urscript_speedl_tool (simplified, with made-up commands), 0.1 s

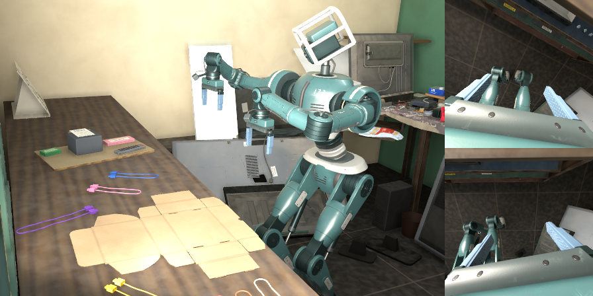R -30 503 2145, 0 100 0, -60 0 80, 110. L 163 581 1788, 0 100 0, -60 0 80, 110. Base. Camera 1516, 1 31 95, 100 -3 0

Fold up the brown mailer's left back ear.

right: speedl(in_tool([0.000, 0.000, 0.000, 0.00, 0.00, 0.00]), a=5)
right: rq_move(0)
left: speedl(in_tool([0.000, 0.000, 0.000, 0.00, 0.00, 0.00]), a=5)
left: rq_move(0)
set_base([0.112, 0.174, -0.11])
